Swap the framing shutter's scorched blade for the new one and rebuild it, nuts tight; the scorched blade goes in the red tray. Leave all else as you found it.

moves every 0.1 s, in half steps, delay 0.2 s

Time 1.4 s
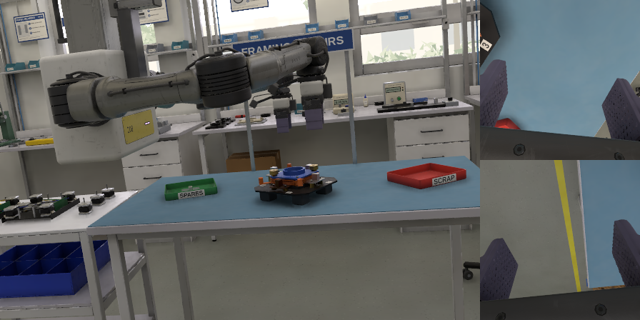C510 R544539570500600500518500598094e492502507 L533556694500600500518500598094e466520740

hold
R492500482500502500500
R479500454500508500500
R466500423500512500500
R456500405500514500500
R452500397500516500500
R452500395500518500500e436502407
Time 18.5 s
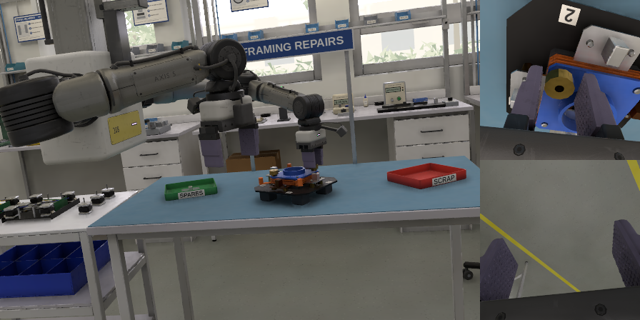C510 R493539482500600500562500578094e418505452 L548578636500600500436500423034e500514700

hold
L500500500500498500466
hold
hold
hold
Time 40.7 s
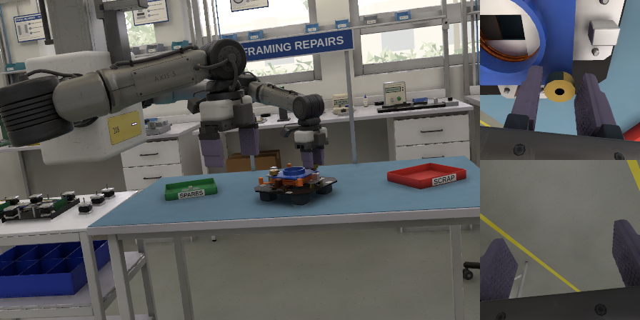C510 R493539482500600500562500578094e418505452 L548578636500600500585500553034e500515700

L500500500500504500500
hold
hold
L500500500500500500466
hold
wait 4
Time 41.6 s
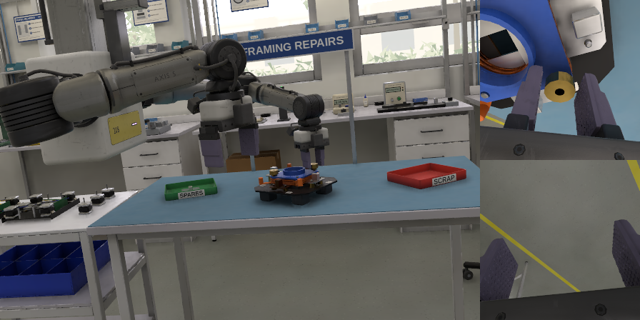C510 R493539482500600500562500578094e418505452 L548578636500600500594500534034e500515700

L500500500500492500500
L500500500500454500500e502494498
L500500500500412500500
L500500500500392500500
L500498500500388500500
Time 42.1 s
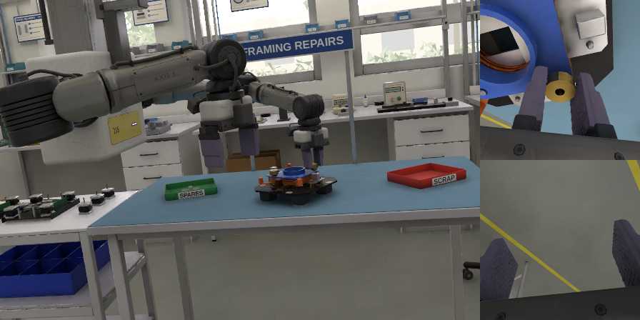C510 R493539482500600500562500578094e418505452 L548578636500600500589500546026e500515700

L500498500500388500500e500502500
L500498500500388500500
L500498500500388500500e500500500
L500498500500388500500
L500498500500388502500e500500500
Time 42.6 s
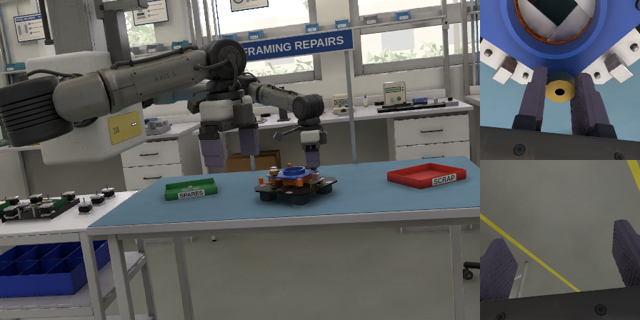C510 R493539482500600500562500578094e418505452 L548578636500600500509500600026e500516700

L500498500500386502500
L500498500500386500500
L500496502500388500500e502500498
L500496502500386502500
L500496502500394500500
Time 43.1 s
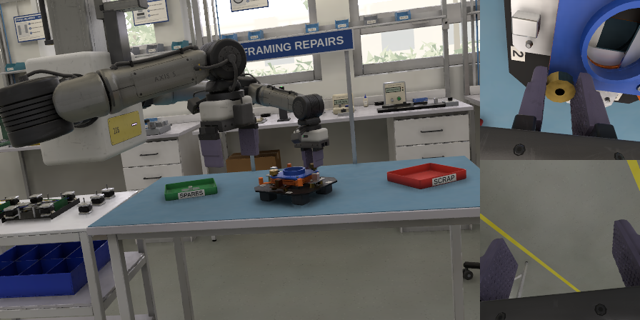C510 R493539482500600500562500578094e418505452 L548578636500600500420500560026e499517700

L500500500500432500500
hold
L500500500500496500500
L500500500500500500500
hold
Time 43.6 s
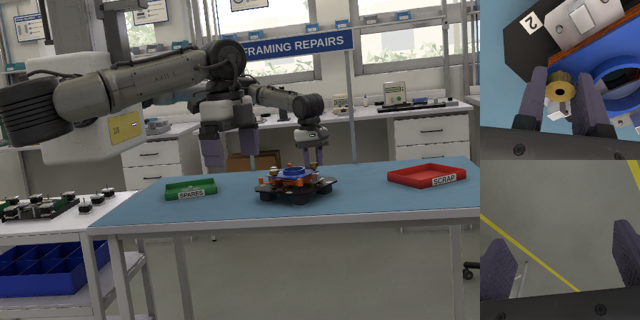C510 R493539482500600500562500578094e418505452 L548578636500600500400500493026e499518700

L500496500500502500500
L504478504500514500500
L510462512500530500500
L517472524502560500500e500478506
L525492535504586500500e498488506
L527510537502600498500e496498508
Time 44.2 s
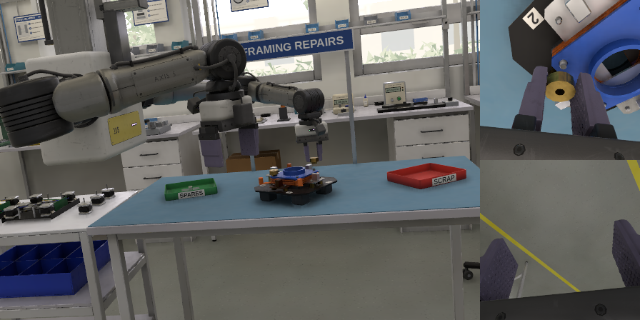C510 R493539482500600500562500578094e418505452 L550573638500600500400500509026e499516701

L527520537502602498500e494502510
L527524539502602498500e496506506
L529520537502602498500e496504506
L529522537500602496500e496504508
L529524537500602496500
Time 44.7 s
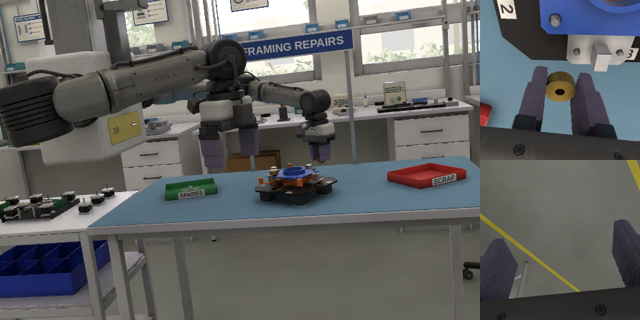C510 R493539482500600500562500578094e418505452 L557576648502600501444500583026e498515703

L529526539500600496500
L527534535500598498500
L525550531500590498500
L519564526500576498500e498526490
L512562516500548498500
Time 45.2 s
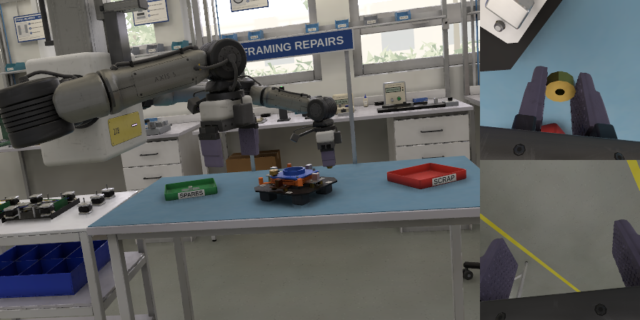C510 R493539482500600500562500578094e418505452 L564584657504600498530501595026e497518704

L506552506500522498500
L502538500
L500522502
hold
L500502500
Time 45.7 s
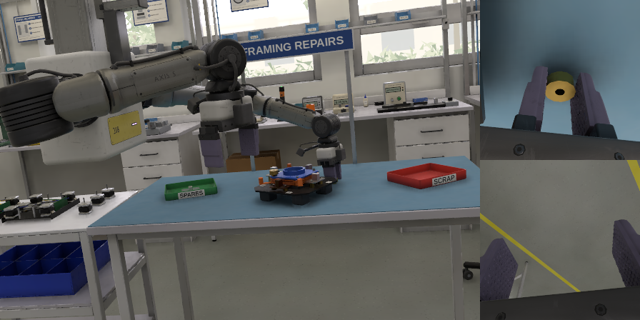C510 R493539482500600500562500578094e418505452 L566598660504600497557500582026e498525701

hold
hold
L500502500500500500515
hold
hold
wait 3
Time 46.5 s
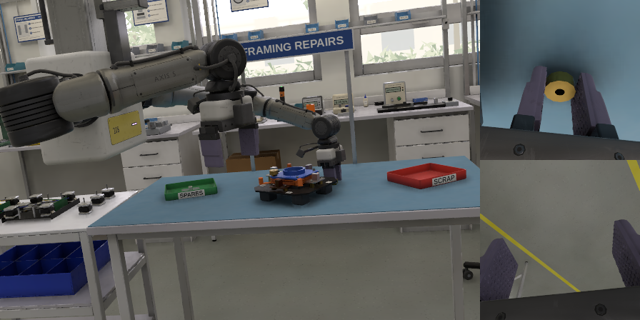C510 R493539482500600500562500578094e418505452 L566598660504600497557500582032e498525701

L500482500500502500500
L498456498
L496428496500512500500
L488414494500528500500e495454524
L478416486500550500500
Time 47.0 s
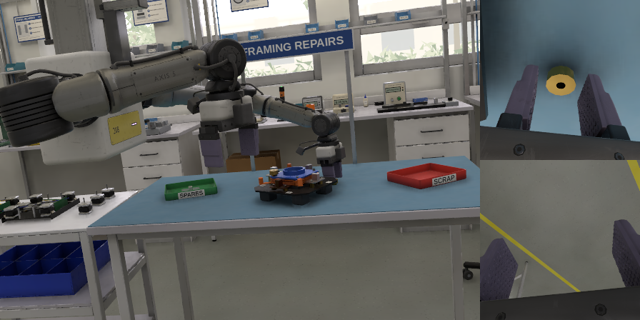C510 R493539482500600500562500578094e418505452 L566594660505600497558500582041e497524702

L466434479502570502500
L459456473502586502500
L455474471500596502500
L455486471500598500500e496488510
L455494471502600500500e498486506
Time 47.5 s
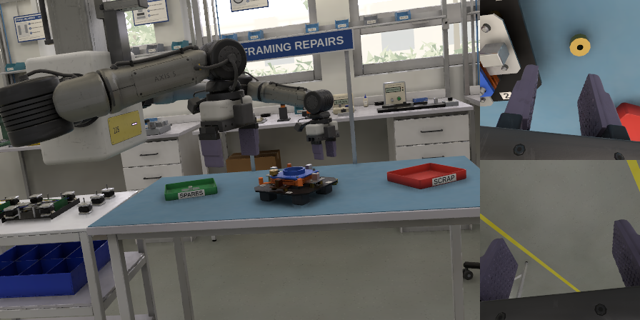C510 R493539482500600500562500578094e418505452 L560576656502600496590500544041e496515708

L455494471502602500500
L455494471502600500500
L453494471502600500500
L453494471500602500500
L455494471500600500500e502492498
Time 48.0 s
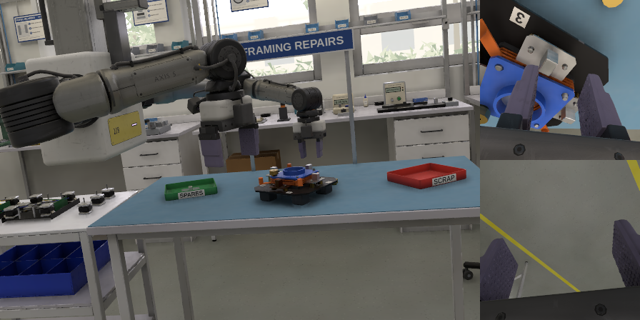C510 R493539482500600500562500578094e418505452 L548573648499600497590500456041e495513710

L455494471500600498500e502488498
L457492471500600498500e502490498
L457494471500602498500e504494494
L455494471500602500500
L455494471500600500500
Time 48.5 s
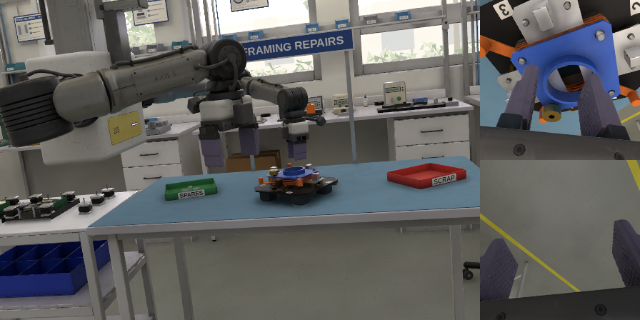C510 R493539482500600500562500578094e418505452 L536572641498600500520500402041e495511710

L455492471498600498500
L457494471498600498500e504494494
L463494475498586500500e506488490
L472496479500564500500e506492490
L482498488500538500500
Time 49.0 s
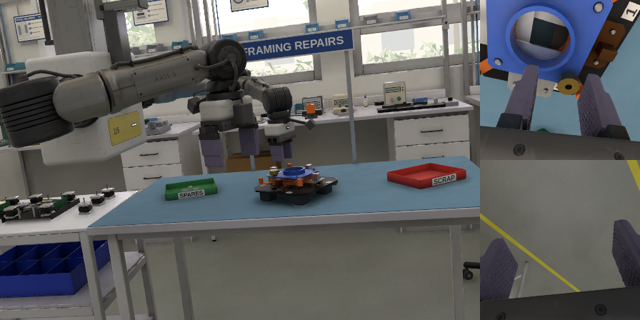C510 R493539482500600500562500578094e418505452 L524570633500600500435500424041e495510708

L492500496500516500500
hold
hold
hold
L494512510500496500497
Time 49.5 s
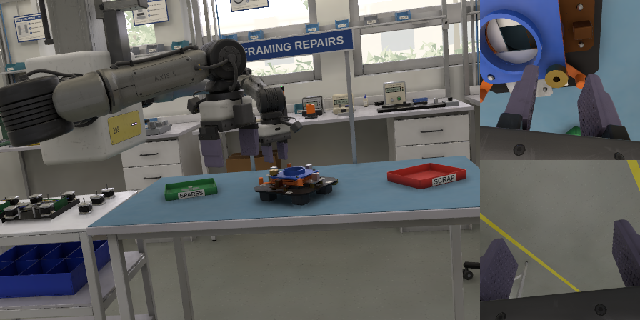C510 R493539482500600500562500578094e418505452 L520569630500600500414500449041e496509707

L488524520500494500500
L487534524500494500500
L490534518500496500500
L494530508
L498520502500498500500
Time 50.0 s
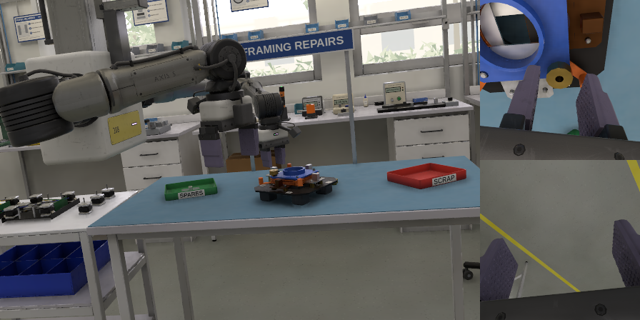C510 R493539483500600500562500578094e418505452 L518575634500600500416500446038e494511710

L502510500
hold
L500500500
L498500500500500500462
hold
L500500500
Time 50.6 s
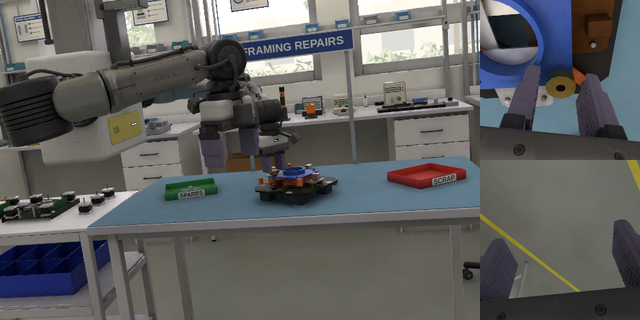C510 R493539482500600500562500578094e418505452 L517578635500600500416500445038e494513711

hold
hold
hold
L500500500500494500500
L500500500500456500500
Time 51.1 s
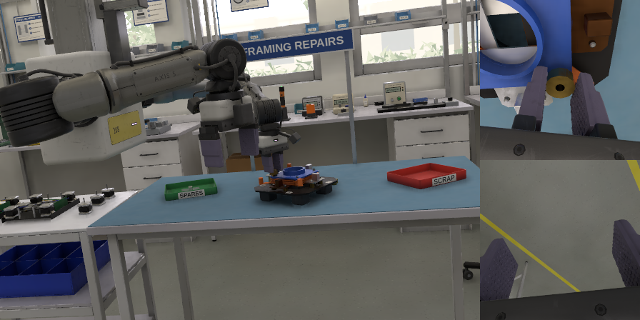C510 R493539482500600500562500578094e418505452 L517578635500600500417500445026e494513711

L500500500500412500500
L500500500500390500500e498504504
L502498500500386500500
L502498500500386500500
L502498500500386500500
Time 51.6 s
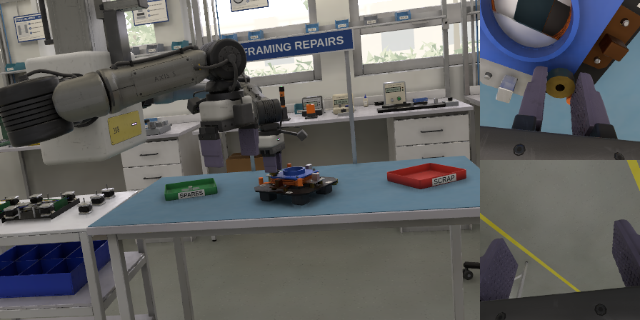C510 R493539482500600500562500578094e418505452 L517578634500600500463500407026e493515711

L502498500500386500500
L502498500500386500500e498502504
L502498502500386500500
L502498502500386500500
L502498502500388500500
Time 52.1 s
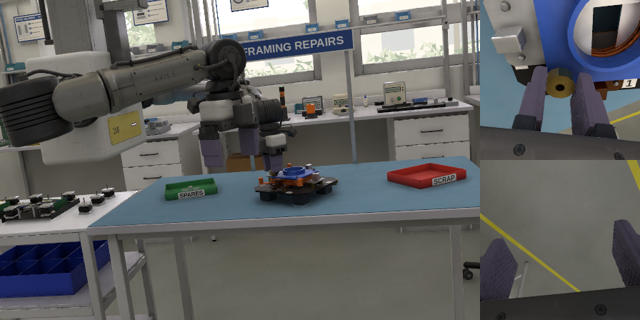C510 R493539482500600500562500578094e418505452 L517578634500600500561500421026e493517711

L502498502500388500500
L500498502500386500500e498506502
L500498502500386500500
L500498502500386500500
L500498502500386500500
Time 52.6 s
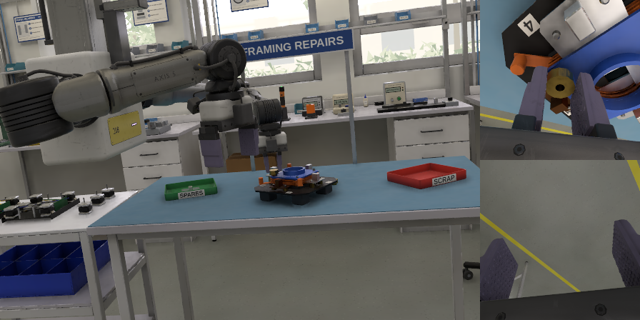C510 R493539482500600500562500578094e418505452 L517578634500600500599500511026e492520711

L500498502500386500500e498506500
L500498502500386502500
L500496502500386502500
L500496502500386500500
L500496502500388500500e498506502
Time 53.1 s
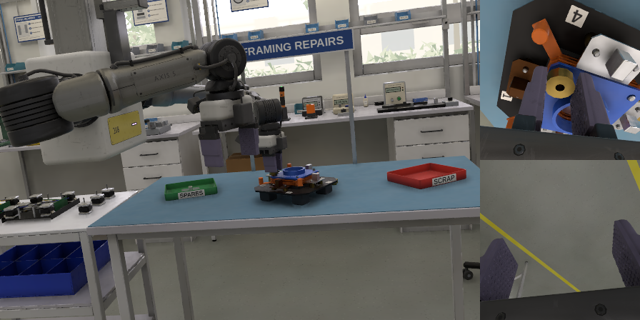C510 R493539482500600500562500578094e418505452 L517578634500600500542500591026e492522712

L500496500500386500500
L500496500500386500500
L500496500500386500500
L500496500500386500500e498506500
L500496500500388500500
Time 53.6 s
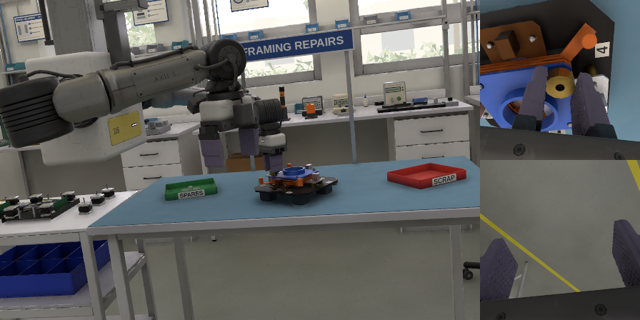C510 R493539482500600500562500578094e418505452 L517578635500600500444500583026e491525712

L500496500500386500500
L500496500500394500500
L500496500500432500500
L500496500500474500500
hold
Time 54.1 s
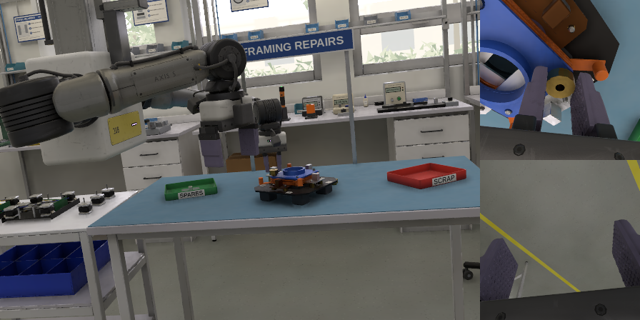C510 R493539482500600500562500578094e418505452 L517578635500600500400500501026e490528712

hold
L500496500500500500510
L500496500500500500508
hold
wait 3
L500502500500508500500e502492502
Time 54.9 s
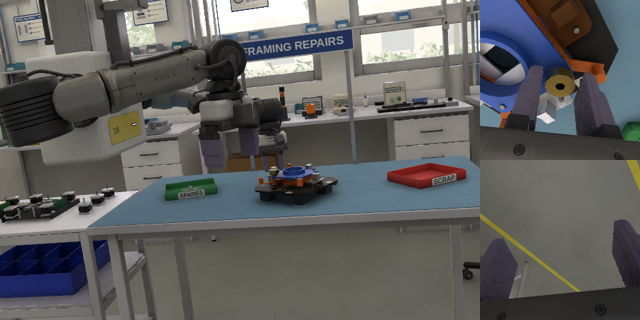C510 R493539482500600500562500578094e418505452 L517577634500600500400500496034e490529712

L500502500500546500500
L500500502500586500500
L500500500500608500500
L500500500500614500500
L500500500500614500500e504484500
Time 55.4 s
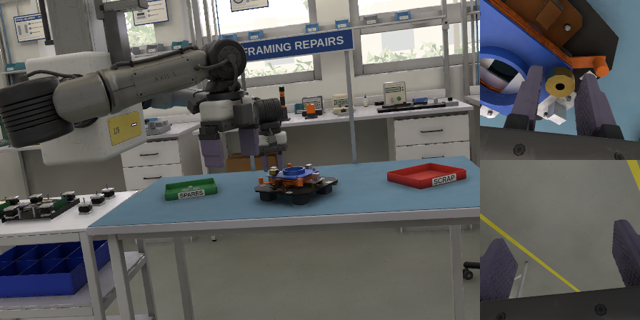C510 R493539482500600500562500578094e418505452 L517578635500600500404500527034e490527712

L500500500500614500500
L500500500500614500500
L500500500500614500500
L500500500500614500500e504482500
L500500500500614500500
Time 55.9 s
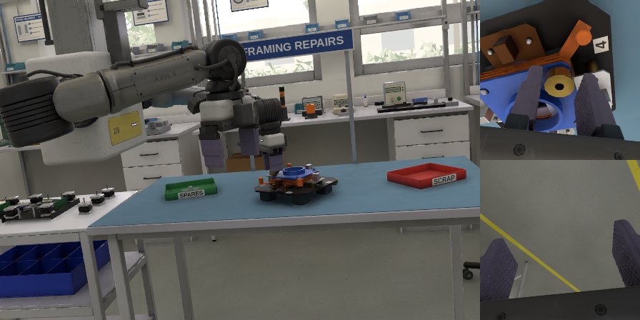C510 R493539482500600500562500578094e418505452 L517578635500600500473500596034e491524712

L502500500500612500500
L500502500500614500500
L500502500500614500500
L500500500500614500500e504486498
L500500500500614500500
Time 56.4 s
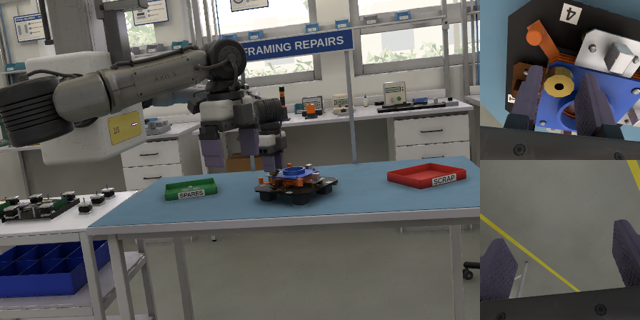C510 R493539482500600500562500578094e418505452 L518578635500600500569500573034e492521712

L500500500500614500500
L500500500500614500500
L500500500500614498500e502488500
L500500500500612498500
L500500500500614500500
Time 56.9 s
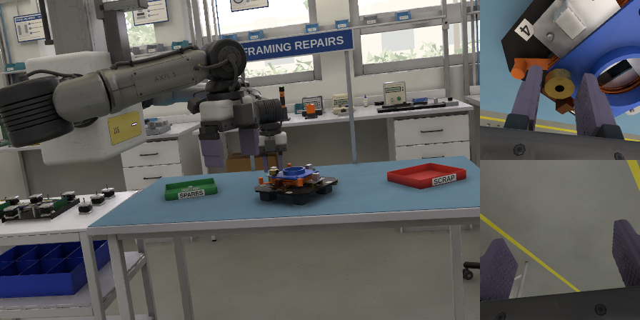C510 R493539482500600500562500578094e418505452 L517578635500600500598501478034e492519711

L500500500500614500500
L500500500500614500500e502486502
L500500500500614500500
L500500500500614500500
L500500500498614500500
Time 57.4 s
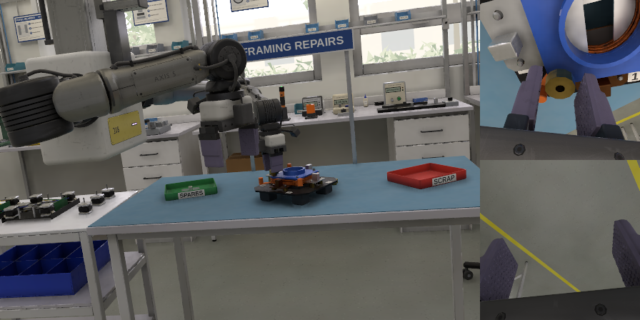C510 R493539482500600500562500578094e418505452 L517578635500600500532500405034e493516711

L500500500500614500500e502486500
L500500500500614500500
L500500500500606500500
L500502500500568500500
L500500500500526500500
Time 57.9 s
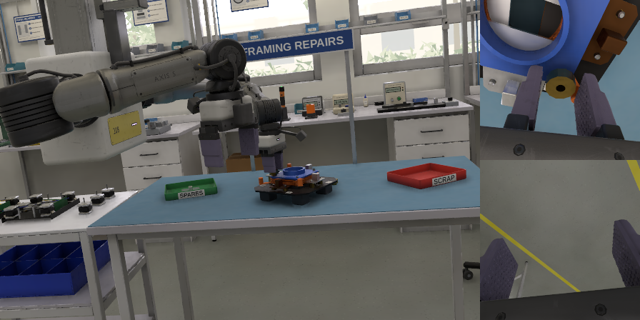C510 R493539482500600500562500578094e418505452 L517578635500600500436500424034e494514711

hold
hold
hold
L498502500500500500466
hold
hold
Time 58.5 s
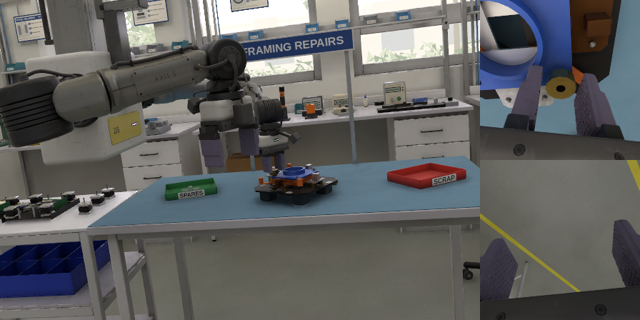C510 R493539482500600500562500578094e418505452 L518578635500600500416500446034e494513711

hold
hold
hold
L500498498500492500500
L500498500500454500500
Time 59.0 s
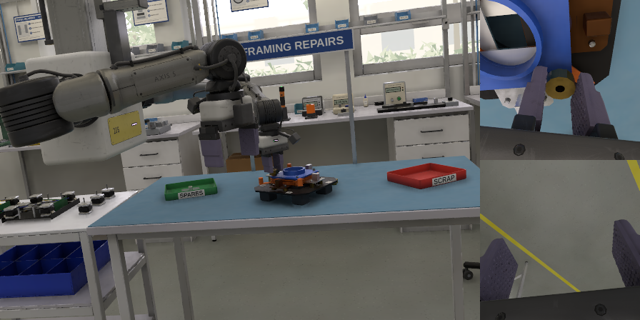C510 R493539482500600500562500578094e418505452 L517578635500600500416500446027e494513711

L500498500500412500500
L500498500500392500500e498506502
L500498500500388500500
L500498500500386500500
L500498500500384500500e500504498
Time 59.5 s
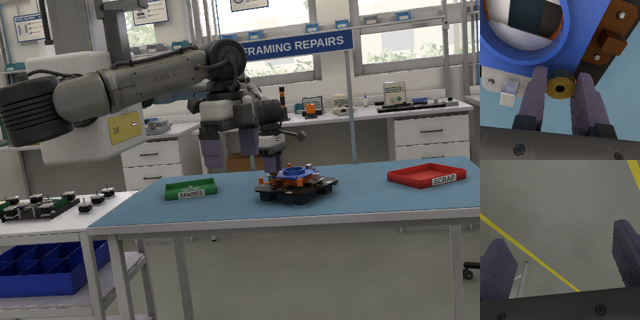C510 R493539482500600500562500578094e418505452 L517578635500600500453500412026e493515711

L502498500500386500500
L502498500500386500500
L502498500500386500500
L500498500500386502500
L500498500500386502500e498506502
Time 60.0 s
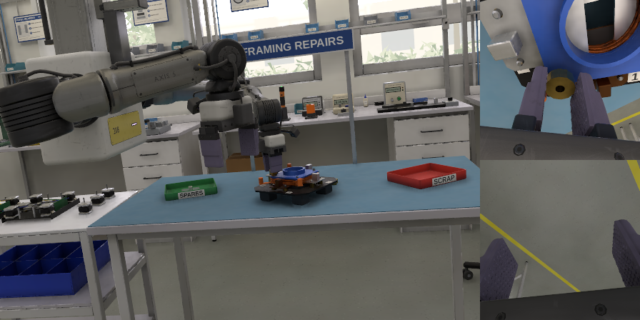C510 R493539482500600500562500578094e418505452 L517578634500600500552500414026e493517711

L500498500500386500500
L500498502500386500500
L500498502500386502500e498506502
L500496502500386502500
L500496500500386502500
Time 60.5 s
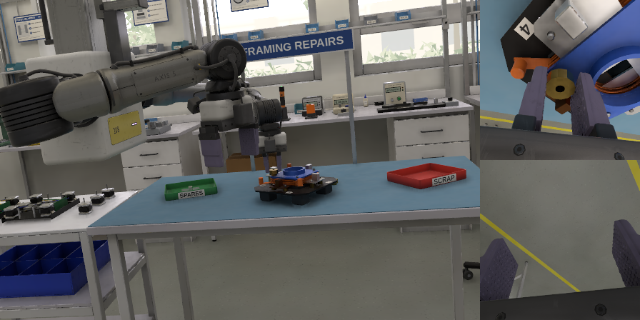C510 R493539482500600500562500578094e418505452 L517578634500600500600500500026e492520711

L500496500500386502500
L500496500500386502500
L500496500500386502500e498504502
L500496500500386500500
L500496500500386500500
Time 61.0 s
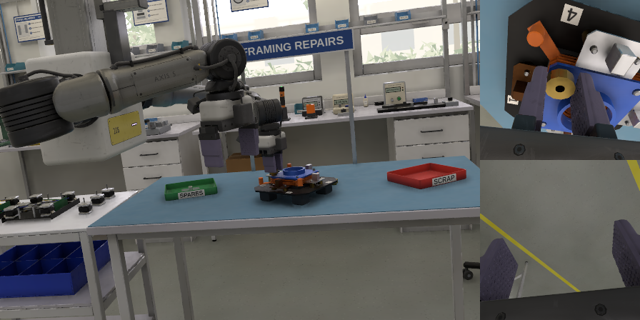C510 R493539482500600500562500578094e418505452 L517578634500600500551500586026e492523711

L500496500500386500500
L500496500500386500500e498506502
L500496500500386500500
L500496500500386500500
L500496500500386500500
